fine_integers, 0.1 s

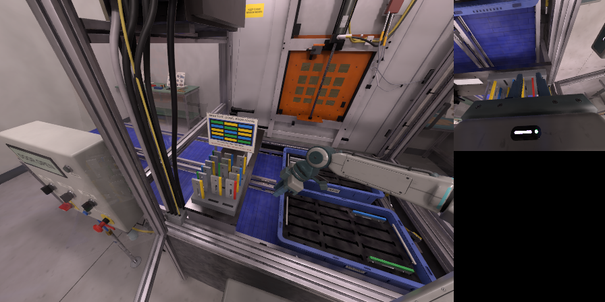R 459 91 1123, 3 44 -90, -100 6 0, 27. Base. Head 16 35. Camera 8 175 1615, 78 23 -58, 28 -96 0
45949,9136,112260,-19004,20190,4463,2705,0,0,0,2803,6193

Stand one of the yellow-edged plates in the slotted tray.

43632,15617,114576,-18245,19420,5610,2705,-7,-2,-1,2792,6192
